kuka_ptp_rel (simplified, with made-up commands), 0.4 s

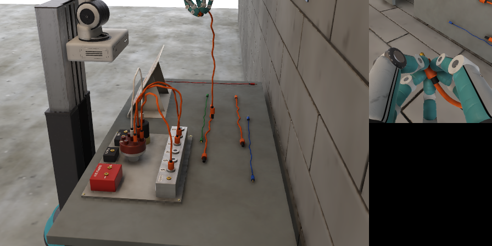R joints 7 -3 114 -44 52 -36, 543 -201 559, 29 -59 -75, 67 68 -28, 16, tips 0 -17 144, 12 -3 146, 10 12 143, -10 12 143, -13 -3 146. Torso joints 867. Base. Camera 631 -1770 832, -8 90 -42, 100 10 0

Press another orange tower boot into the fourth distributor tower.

PTP_REL {A1 10.89, A2 7.93, A3 -10.51, A4 6.42, A5 2.90, A6 0.81}
GRIP(0.7)
SET_index({index_x 1.1, index_y 0.5, index_z 0.6})
